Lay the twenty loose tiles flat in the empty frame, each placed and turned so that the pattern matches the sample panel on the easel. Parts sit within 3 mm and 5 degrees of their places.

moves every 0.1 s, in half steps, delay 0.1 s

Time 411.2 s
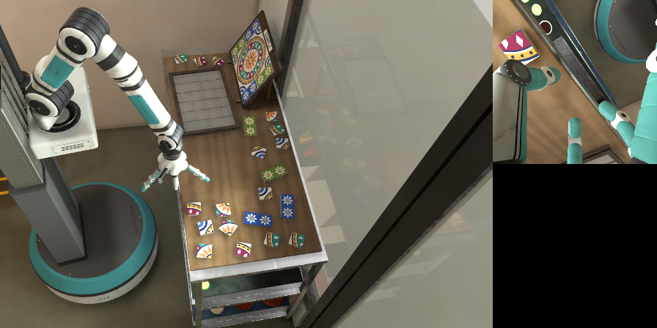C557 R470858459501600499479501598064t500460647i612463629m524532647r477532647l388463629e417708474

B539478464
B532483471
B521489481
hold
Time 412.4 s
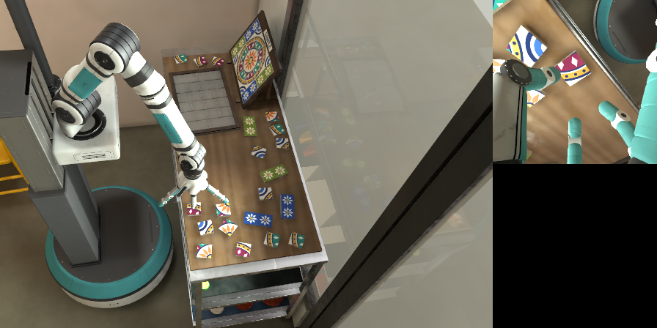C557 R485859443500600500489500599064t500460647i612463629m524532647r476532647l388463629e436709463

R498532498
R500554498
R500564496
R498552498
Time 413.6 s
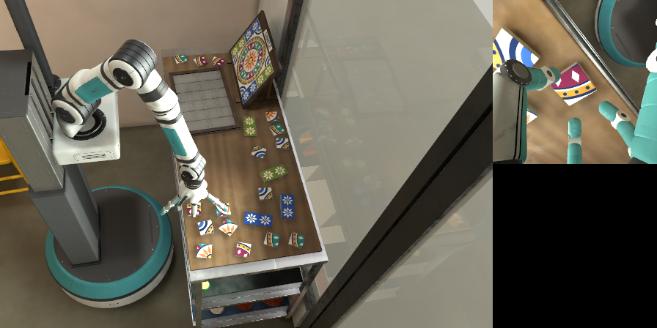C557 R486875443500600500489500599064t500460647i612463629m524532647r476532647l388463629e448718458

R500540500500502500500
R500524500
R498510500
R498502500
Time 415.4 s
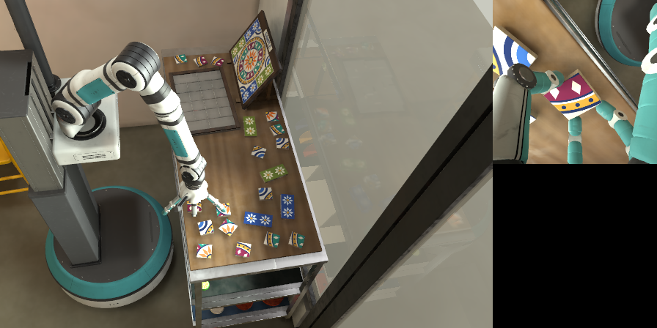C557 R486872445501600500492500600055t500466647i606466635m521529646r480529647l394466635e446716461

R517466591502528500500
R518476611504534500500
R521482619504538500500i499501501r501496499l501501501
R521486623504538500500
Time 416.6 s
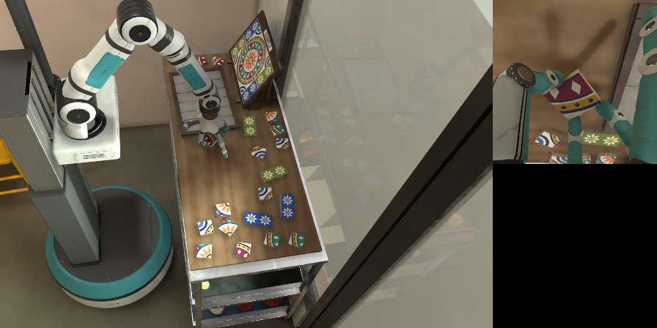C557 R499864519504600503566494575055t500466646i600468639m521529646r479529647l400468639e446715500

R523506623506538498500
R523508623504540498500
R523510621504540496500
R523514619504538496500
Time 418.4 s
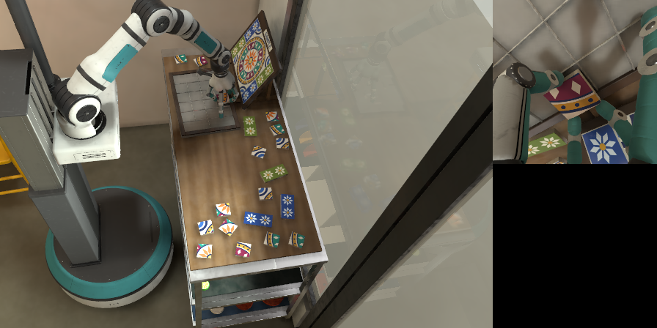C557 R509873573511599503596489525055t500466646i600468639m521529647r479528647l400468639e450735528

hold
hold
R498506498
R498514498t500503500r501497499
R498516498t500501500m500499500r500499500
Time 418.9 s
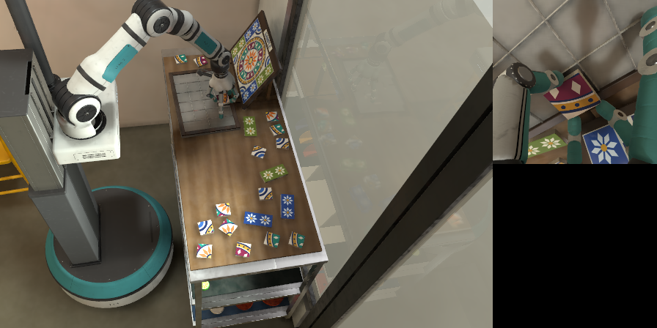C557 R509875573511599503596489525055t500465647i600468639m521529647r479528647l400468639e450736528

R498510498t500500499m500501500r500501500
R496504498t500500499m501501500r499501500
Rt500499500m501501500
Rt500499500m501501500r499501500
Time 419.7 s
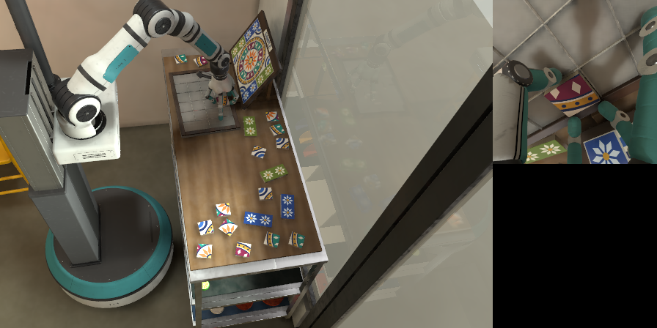C557 R509877573511599503596489525064t500462646i600468639m523533647r476532647l400468639e451737528

Rt500499500
R500496498t500499500
R498484498
R500472496500498500500i503499498l497499498
R507464483500490500500i508497494l492497494
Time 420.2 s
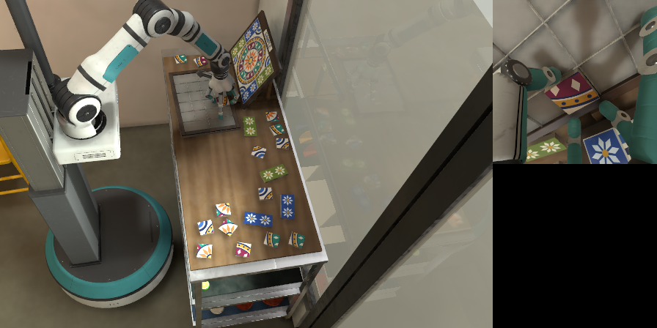C557 R509874573511599503596489525064t500461646i601468639m524532647r476532647l399468639e450735528

R518462465500482502500i510497493r501500500l490497493
R532466442500468502500i508497493l492497493
R546472420500456502500i505498495l495498495
R555480404498446502500i504499497l496499497
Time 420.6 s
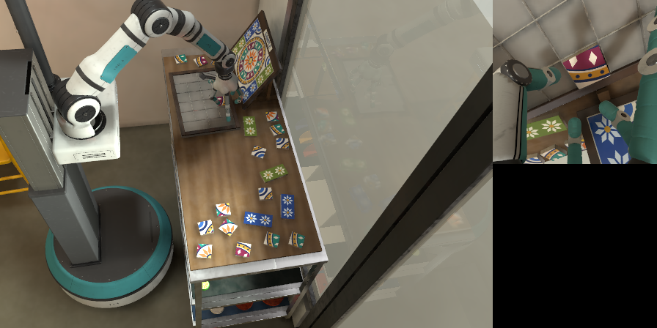C557 R515867562509599505588490546064t500461646i608465633m524532647r476532647l392465633e452730520

R559484398496442502500i502499498l498499498
R561488395496440502500i504499496l496499496
R563492395496438502500
R563494395496438502500
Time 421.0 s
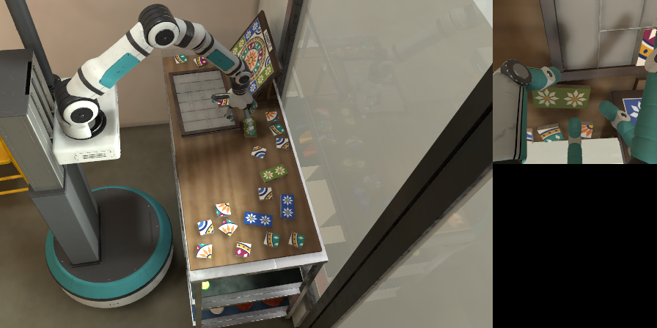C557 R529865540504600506560493579064t500461646i612464630m524532647r476532647l388464630e459731508

R561496395496440502500
R561498395496440500500
R561500395496438500500
R561504395494438500500
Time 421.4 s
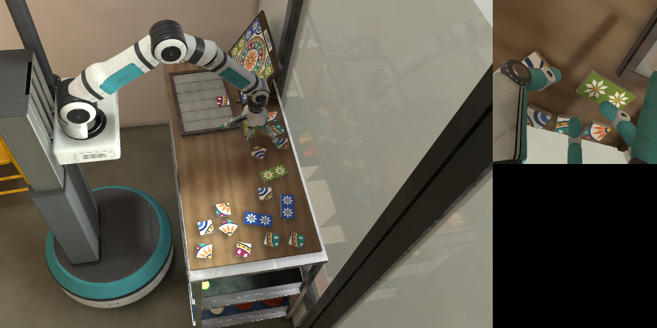C557 R541865521501600505525495597064t500461646i613464629m524532647r476532647l387464629e464735500

R561508395494440498500
R561512395496440498500
R557518400496442498500
R548524414496452498500
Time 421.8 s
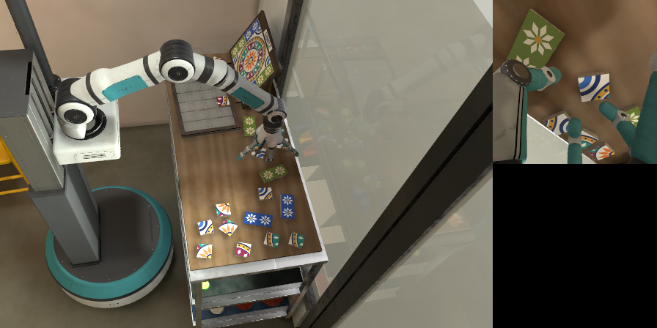C557 R556868497499600502475498597064t500461646i613464629m524532647r476532647l387464629e473746488

R537526433498462498500
R523522458498476498500
R511516479498488498500
R502508494
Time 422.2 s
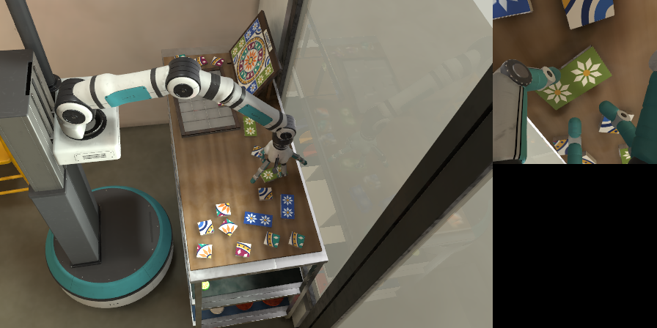C557 R562873487499600500457500590064t500461646i613464629m524532647r476532647l387464629e476754483

R498502498
R498498500500500498500
hold
hold
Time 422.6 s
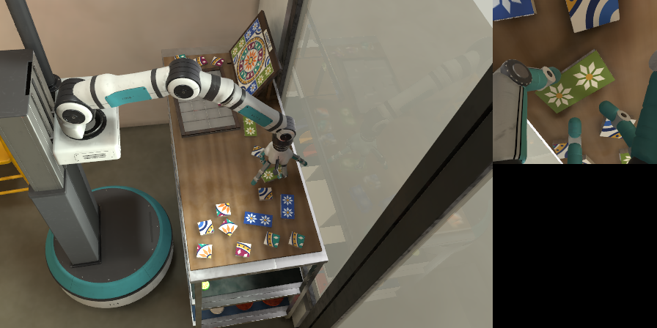C557 R562873486500600500456500590064t500461646i613464629m524532647r476532647l387464629e476754483

hold
hold
hold
R498498500
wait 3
R498518498
R496536498t500501500m498498500r501498500
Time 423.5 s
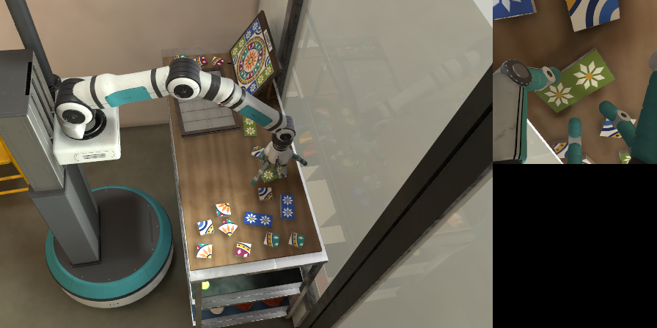C557 R562875487500600500456500590064t500461646i613464629m524532647r476532647l387464629e477755483

R496536498t500505500m496496500r503495500
R500522498m497496500
Rt500505500m497496500r503496500
Rt500501499i499500501m499498499r501499499l501500501
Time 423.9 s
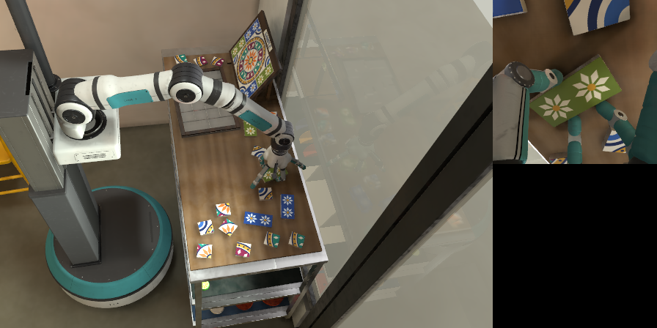C557 R562880486500600500456500590055t500464647i613464629m521529647r479529647l387464629e478759483

Rt500504498i495501504m497496498r503496498l505501504
Ri494502505m498497498l506502505
R498496498t500506499i494502505m497496499r503496499l506502505
R498478500i494502505r502496499l506502505
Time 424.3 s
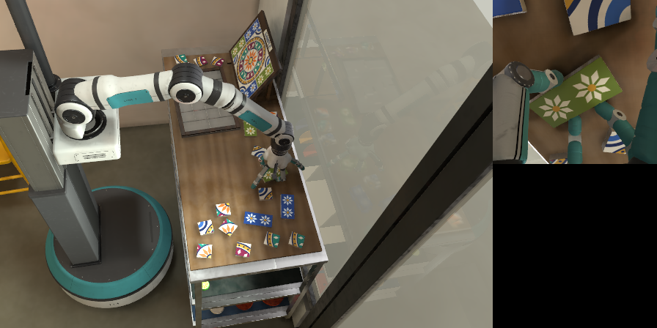C557 R562881487500600500456500590054t500465646i608465633m520528646r480528646l392465633e478759483

R496460502i494502505m498496499l506502505
R487446513t500505498i494502504l506502504
R472446528500502500500i494502504l506502504
R454452551498506500500i494502504l506502504
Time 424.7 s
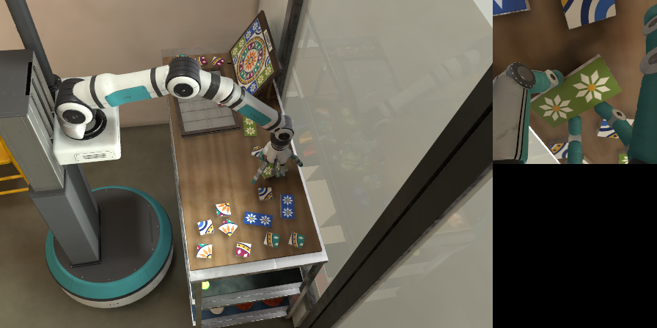C557 R559871489501600500457500590053t500465646i600467639m520528646r480528646l400467639e475750485

R435464571496508498500i494502504l506502504
R422476586496508498500
R416484594496508500500
R415492596496510500500
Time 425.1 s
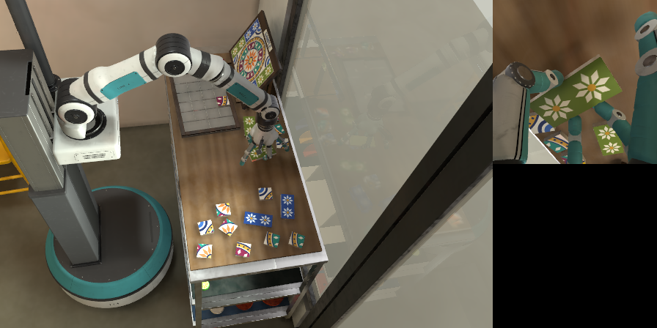C557 R543866507502600497463504593053t500465646i595469642m520528646r480528646l405469642e467736494

R415496596496510498500
R415498594496510498500i499501501m499496499r501495499l501501501
R415502594496510500500
R415510594498510500500
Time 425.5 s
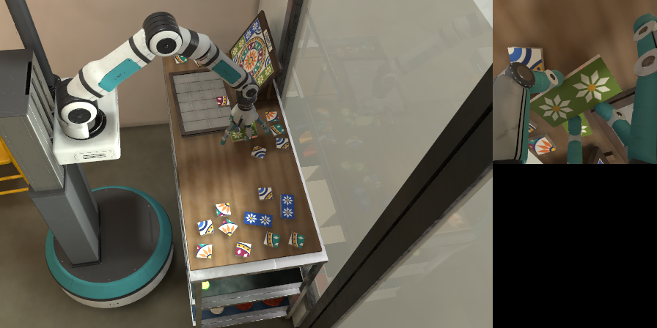C557 R525866527503600493470508595053t500465646i594470643m520528646r480527647l406470643e458729506

R418516590498508500500
R429520575498506500500i500499499l500499499
R446522558498506500500
R465520537
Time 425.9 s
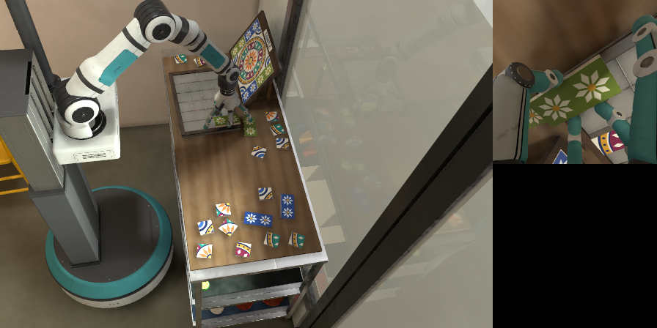C557 R511870543503600491475510596053t500465646i593470643m520528646r480527647l407470643e454729514

R481514517500502500500
R492506505
Ri499501501l501501501
hold
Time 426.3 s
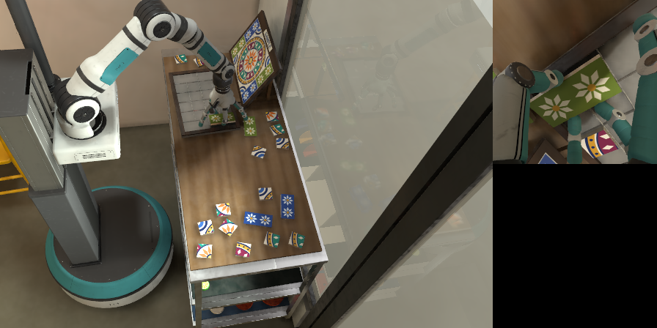C557 R508873547503599490476510597053t500465646i594469642m520528646r480527647l406469642e453731518

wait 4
R500496496
hold
R500498498
Rm500496499r500495498
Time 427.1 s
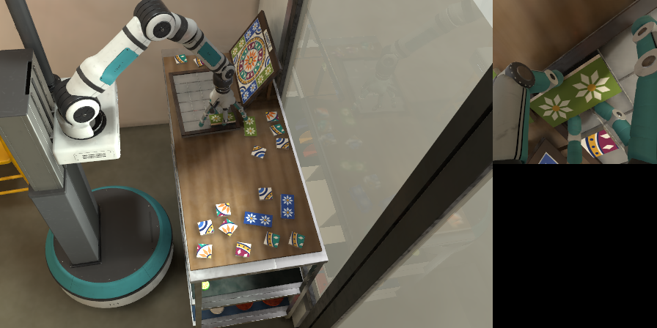C557 R508873546503599490476510597053t500465646i593470643m520528646r480527647l407470643e453730518

R498500498
R498508498
R498516498t500504498m500497499r500497499
R498516500500498500500t500502500m500499500r500499500
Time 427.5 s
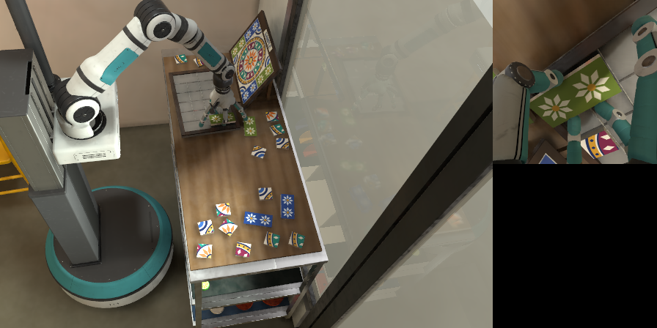C557 R508874547503599490476510597053t500465646i593470643m520528646r479527646l407470643e454732519

R498512500t500499500m500501500r500501500
Rm501501500
R498500498r499501500
Rt500500499m501502500r499501500
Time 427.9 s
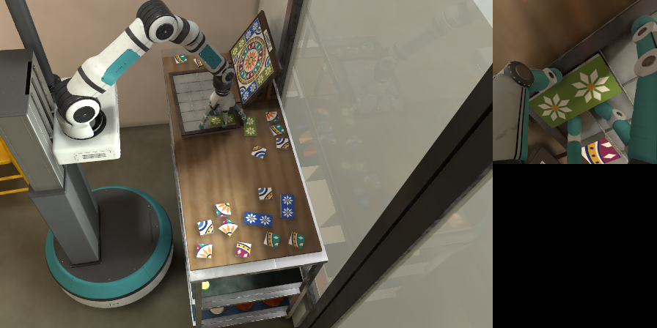C557 R508877547503599490475510596056t500462647i593470643m520528646r479528646l407470643e454733519

Rt500498499m502503500r498503500
Rt500497500r498503500
Rt500498500m502503500
Rt500500501
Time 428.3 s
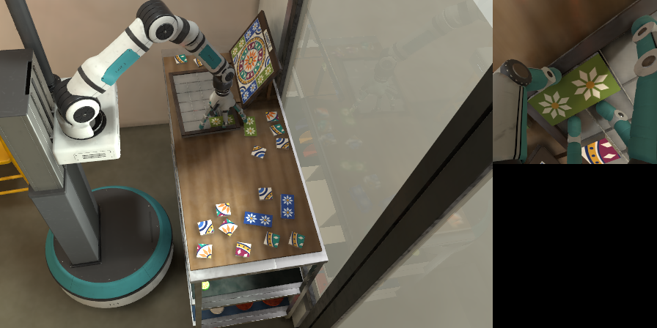C557 R508877547503599490475510596060t500461646i593470643m521530646r477530646l407470643e454733519

Rt500501500m502502500
R498496498
R498484496
R500472494i507498496l493498496
R509464481i512496492r500501500l488496492
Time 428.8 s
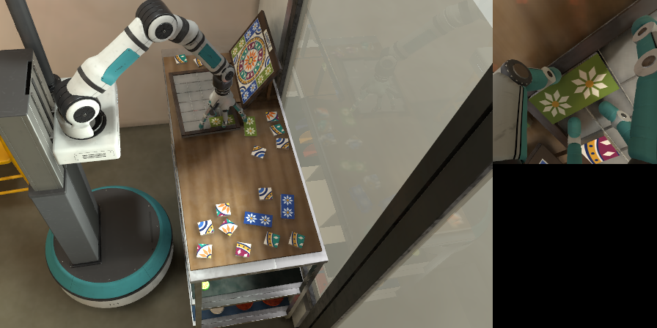C557 R508874547503599490475510596063t500461646i594470643m523532646r477531646l406470643e453731519

R518462465502502500500t500499500i513496491l487496491
R532466438i512496491l488496491
R542472411502502502500
R553478394504502502500i506498495l494498495
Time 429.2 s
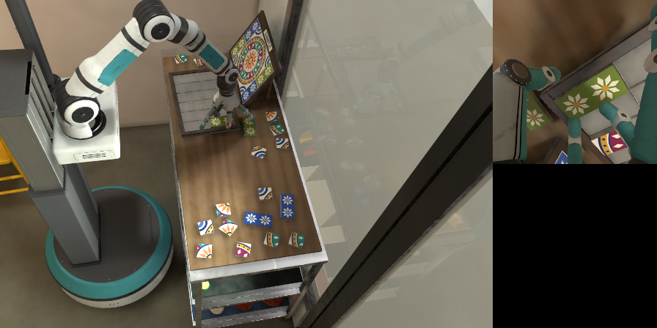C557 R513868537503600491476509597064t500460646i608465633m524532646r477532646l392465633e453728513

R558484386504502500500
R560490383504504500500i503499498l497499498
R558494384r500501500
R560496383502502500500
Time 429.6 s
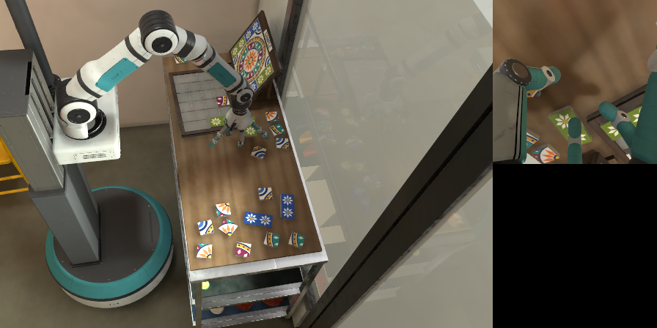C557 R528865510501600495478505597064t500460646i613464629m524532646r477532646l387464629e459728497

R558498384504504500500
R558502382504504500500
R558506382502502500500
R558512384502502502500
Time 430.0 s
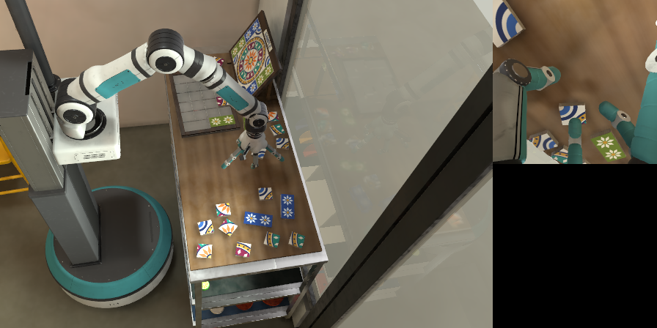C557 R541866486501600498480503598064t500460646i613464629m524532646r477532646l387464629e466733484

R556518390504504500500
R547524406
R537526427
R523524454500500500500
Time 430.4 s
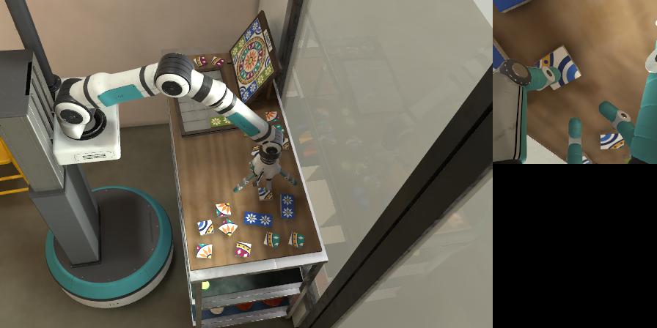C557 R551870467500600500482500598064t500460646i613464629m524532646r477532646l387464629e471742475

R510518477
R501508492
hold
R498498500
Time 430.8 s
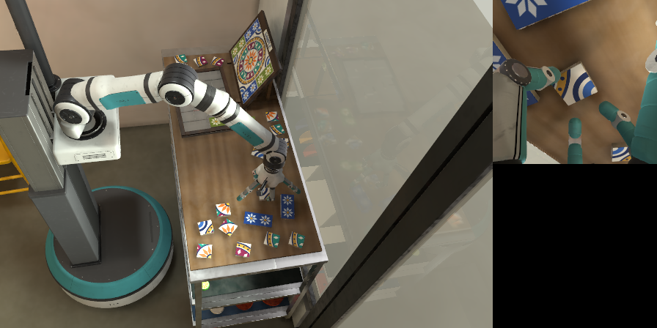C557 R553874463500600500482500598064t500460646i613464629m524532646r477532646l387464629e473748471

hold
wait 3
R498498502
hold
hold
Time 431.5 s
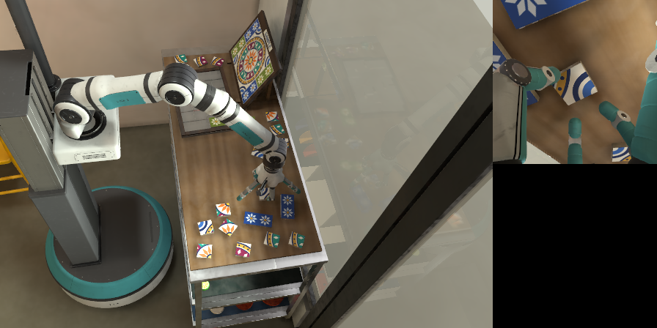C557 R553874463500600500482500598064t500460646i613464629m524532646r477532646l387464629e473748472

hold
R496500498500506500500
R496504496500510500500
R498508496500512500500
R498512496500510500500
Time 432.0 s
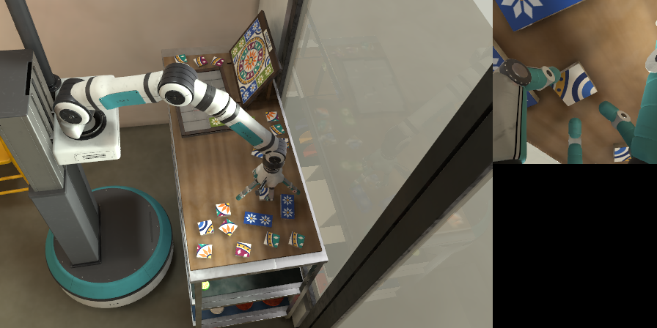C557 R553875463500600500487500599064t500460646i613464629m524532646r477532646l387464629e474748471

R498520498500506500500
R498524500t500501500m499499500r500499500
R498520500t500504500m498497500r502496500
R498512500
